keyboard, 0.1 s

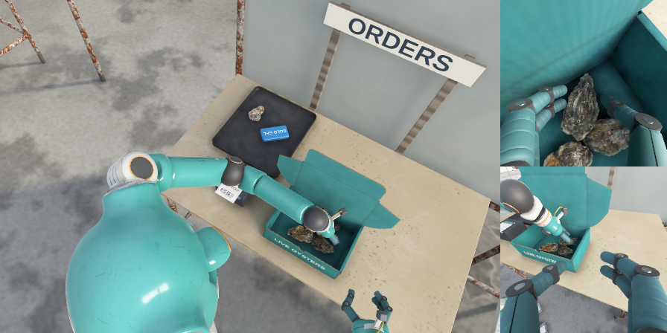R 366 1027 193, 15 50 85, 98 0 -18, 50, tips 0 -34 145, 12 33 147, -12 33 147. L 340 1194 453, 42 88 22, 40 4 -91, 49, tips 0 34 145, 12 -32 146, -12 -33 147. Base. Camera 2031, 5 86 50, 100 -5 0

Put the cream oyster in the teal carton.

L> a6 r17 s1 x1
